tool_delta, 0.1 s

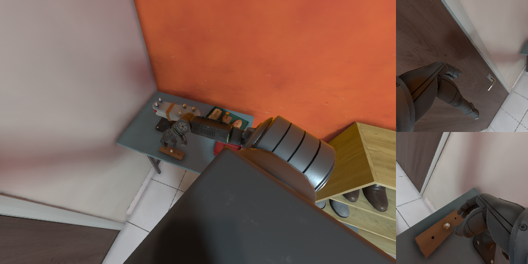R -145 675 402, 0 100 0, -100 0 6, 27, tips 12 20 105, 20 59 105, 5 59 105, -8 34 55, -18 33 50. L -521 -29 -199, 0 100 0, 76 0 -65, 81, tips 13 10 103, 18 -89 104, 3 -89 105, -11 -90 102, -24 -88 86. Base. Head -50 54. Camera 1523, 0 81 58, 100 0 0

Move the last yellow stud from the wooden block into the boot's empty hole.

R500500503500500500499t500500500i500499500m500500500r500500499l500500500 L500500500 B500500500
